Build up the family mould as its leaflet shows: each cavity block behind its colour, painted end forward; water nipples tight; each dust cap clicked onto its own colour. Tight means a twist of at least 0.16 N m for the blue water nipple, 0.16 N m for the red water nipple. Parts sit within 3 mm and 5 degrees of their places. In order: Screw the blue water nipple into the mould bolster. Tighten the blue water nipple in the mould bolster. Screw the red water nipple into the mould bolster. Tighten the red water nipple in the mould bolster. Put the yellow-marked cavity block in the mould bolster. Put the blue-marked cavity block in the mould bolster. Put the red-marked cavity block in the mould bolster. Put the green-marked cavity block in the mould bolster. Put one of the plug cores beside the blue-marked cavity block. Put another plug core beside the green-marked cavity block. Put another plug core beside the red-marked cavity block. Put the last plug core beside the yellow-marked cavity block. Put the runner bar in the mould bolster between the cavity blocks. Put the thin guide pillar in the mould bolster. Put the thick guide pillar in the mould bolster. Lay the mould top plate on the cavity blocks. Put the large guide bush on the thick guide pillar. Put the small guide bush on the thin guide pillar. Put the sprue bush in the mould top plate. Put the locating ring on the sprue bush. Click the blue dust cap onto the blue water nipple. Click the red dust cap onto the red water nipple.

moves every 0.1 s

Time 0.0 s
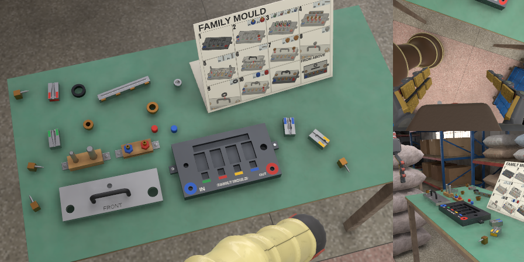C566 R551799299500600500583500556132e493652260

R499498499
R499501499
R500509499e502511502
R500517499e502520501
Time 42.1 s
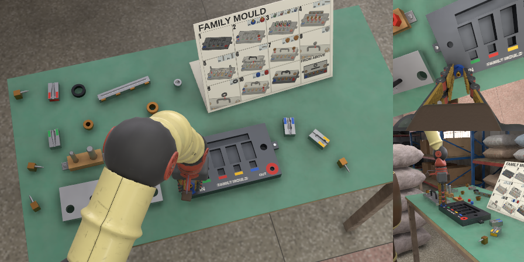C566 R499845361500600499599500483023e481681320

R500499499501557499500
R500499499500557499500
R500499499500558500500
R500499499500558499500
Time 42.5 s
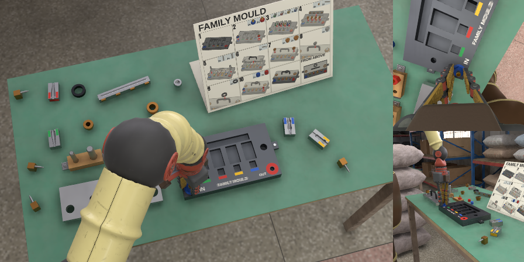C566 R499845361500600500552500414023e481681320

R500499499500557499500
R501499499501557500500
R501499498501557500500
R500499499500557499500
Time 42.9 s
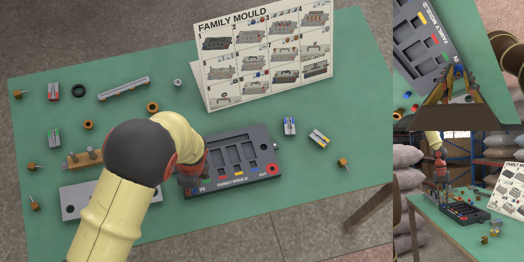C566 R499845361500600500469500405023e481681320

R500499498500556499500
R500499498501549499500
R500499498500537499500
R500499498500526500500
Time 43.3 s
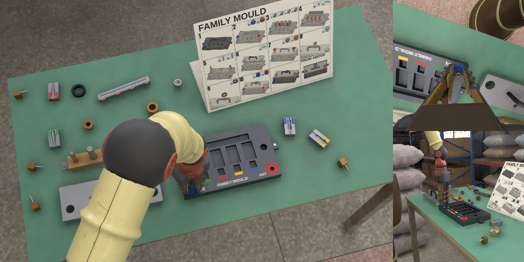C566 R499845361500600499414500448023e481681320

R500499498500521499500
R500499498500520499500
R500499498500518500500
R500499498500514500500
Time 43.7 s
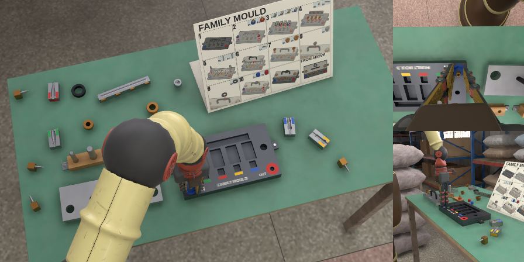C566 R500845361500600499403500475023e481681320

hold
hold
hold
R500499499500502499512
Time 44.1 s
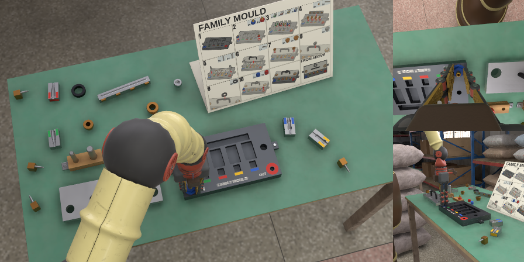C566 R500845361500600499402500479023e481681320

hold
Re504498507
hold
hold
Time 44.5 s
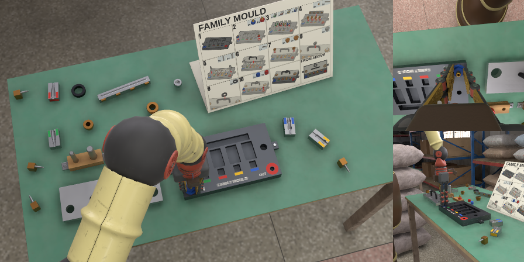C566 R500845361501600499402500480023e481681321

hold
hold
hold
hold
hold
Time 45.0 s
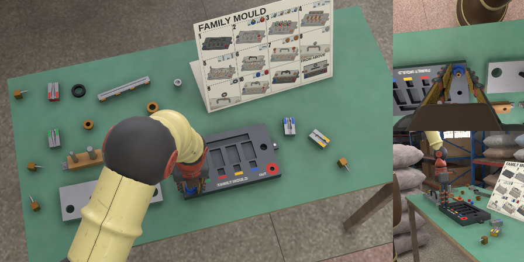C566 R500845361501600499402501481035e481681321

R500487498
R499475499501498500511
R493470505501489500500
R487473512500477501500
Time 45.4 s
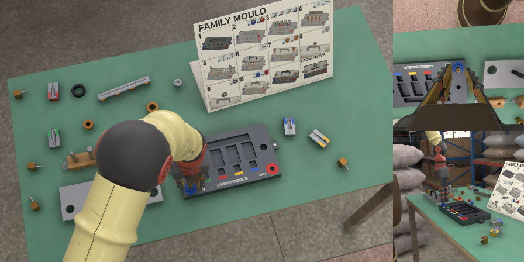C566 R499839361501600500402501478035e478676316

R482483518499467501500
R478493522500461500500
R477498523500459500500
R477498521500458501500
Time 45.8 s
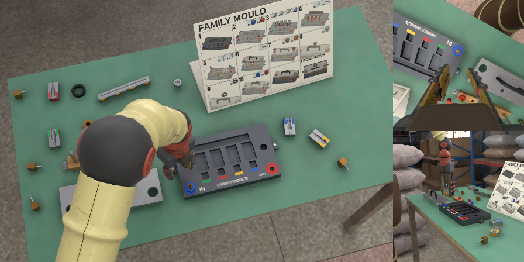C566 R490833371501600500431501428046e472675319

R477499520500458501500
R477498521501459501500
R477498522501459501500
R477498522500459500500
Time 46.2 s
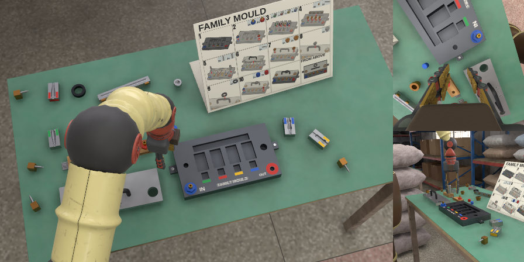C566 R480833381500600500487500401046e467677323

R477498522500459500500
R477499521500459501500
R479499521501460501500
R480500519501463501500
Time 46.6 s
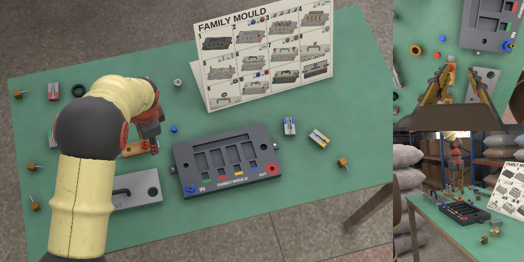C566 R470833391500600500547499412046e462680329

R485503513501473501500
R491507507500484500500
R496505502500493500500
R499501500
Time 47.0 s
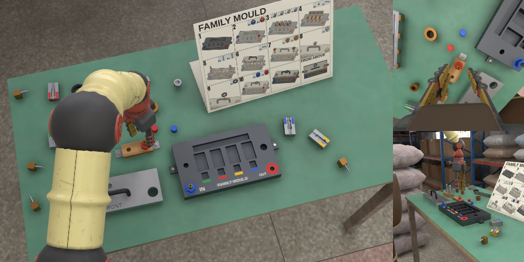C566 R466836396500600499570499428046e459683332

hold
hold
R500498498501500500500
hold
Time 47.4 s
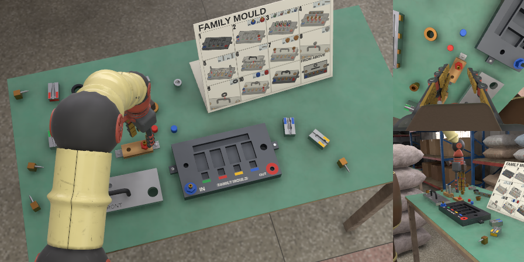C566 R466836396500600500570500428046e459683332

R500503499500501500500
R500511499500502500500
R500517498
R500519498
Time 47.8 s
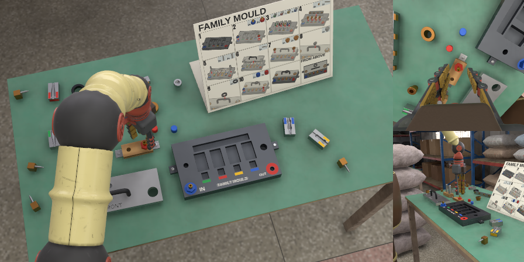C566 R466841396500600500568500427046e460686334

R500518498
R500516499501501500500
R500511498
hold
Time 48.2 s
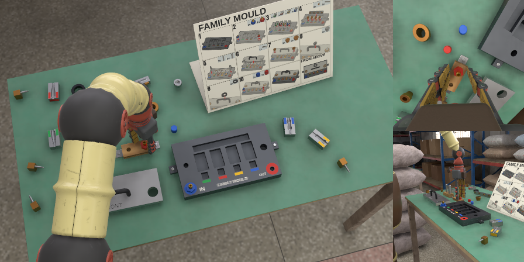C566 R466848396500600500568500426046e460691338

hold
R499498499
R499499499500500500468
hold
